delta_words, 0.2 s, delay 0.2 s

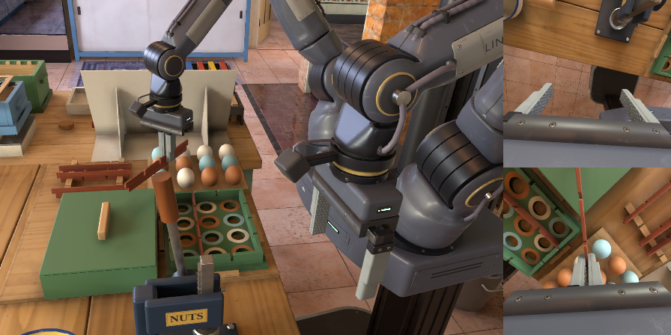R -163 505 909, 0 100 0, -90 0 43, 3. L 132 362 425, 0 100 0, -33 0 94, 110. Base. Camera 631, 3 50 87, 100 -6 0

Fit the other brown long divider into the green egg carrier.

R right 67 down 1 near 49 ccw 17 close 3 L right 0 tipaway 0 B500500500
